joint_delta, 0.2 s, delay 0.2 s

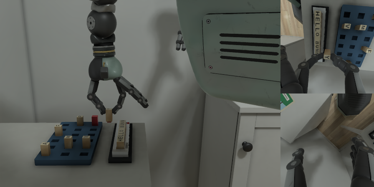R joints -7 122 7 113 -75 28 31, 412 -477 246, 0 0 -100, 0 100 0, 126, tips 0 -75 145, 23 74 147, 0 74 147, -23 74 147. L joints 104 1 -109 94 -69 16 43, 456 -63 92, -6 -1 -100, 76 64 -5, 14, tips 0 16 145, 23 -103 128, 0 -15 147, -23 -103 129. Torso joints 702. Base. Camera -24 403 325, 59 -76 -27, -78 -62 1

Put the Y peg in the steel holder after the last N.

R500501502502500500503500 L487419508414490524500487t500495498i500500500m500507498r500500500 B500500500
